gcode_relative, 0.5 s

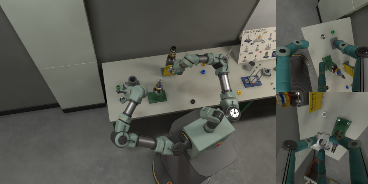R 522 -76 1148, 39 9 -91, -76 60 -26, 34, tips 0 -22 145, 25 14 146, -22 12 146. L 473 330 1210, 48 12 -87, 88 -6 47, 69, tips 0 42 146, 37 -21 146, -37 -21 146. Base. Camera -209 660 2692, 40 -24 -88, -49 -87 2

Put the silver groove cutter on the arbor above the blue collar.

T1 G91 G1 X-3.0 Y93.1 Z-29.6 A-5.3 B19.3 C0.6 S19.1
T2 G91 G1 X-0.2 Y1.3 Z-0.1 A0.0 B0.0 C0.0 S69.4
